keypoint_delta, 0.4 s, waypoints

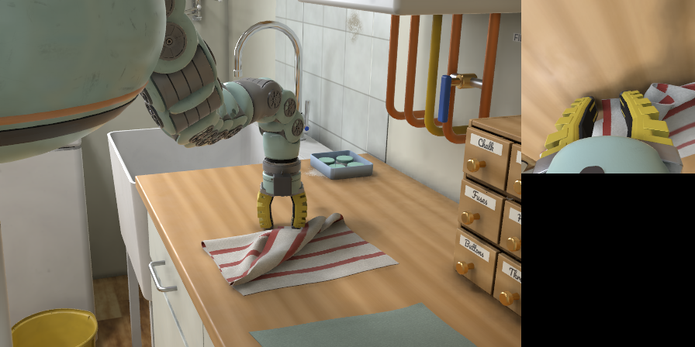R 42 457 1128, 2 100 0, 100 -2 -1, 34. Camera 470, 0 31 95, 100 0 0

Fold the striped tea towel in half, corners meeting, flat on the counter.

R508502500534499499467501500
